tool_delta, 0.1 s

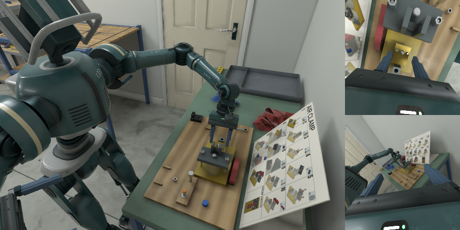R -235 393 231, 84 7 53, 49 30 -82, 110. L 173 596 615, -12 95 -28, -94 -2 33, 53. Base. Camera 1542, -2 60 80, 100 3 0

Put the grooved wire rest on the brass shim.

R500500500 L489511484503492470523 B500500500
